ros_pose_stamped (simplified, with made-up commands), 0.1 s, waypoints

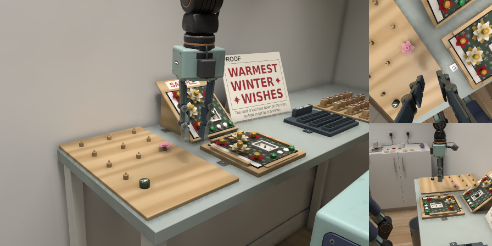R 499 -114 86, 0 0 -100, -40 -92 0, 32. Base. Camera 1 422 363, 66 -67 -34, -70 -71 4
pose: {position: {x: 0.4988, y: -0.1142, z: 0.0860}, orientation: {x: 0.979, y: -0.203, z: 0.001, w: 0.002}}
gripper: {position: 0.0315}
base: {forward: 0.0000, left: 0.0000, turn_left: 0.000}

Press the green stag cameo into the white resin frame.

pose: {position: {x: 0.4906, y: -0.0306, z: 0.0820}, orientation: {x: 0.984, y: -0.180, z: -0.002, w: 0.001}}
base: {forward: 0.0001, left: 0.0001, turn_left: 0.000}
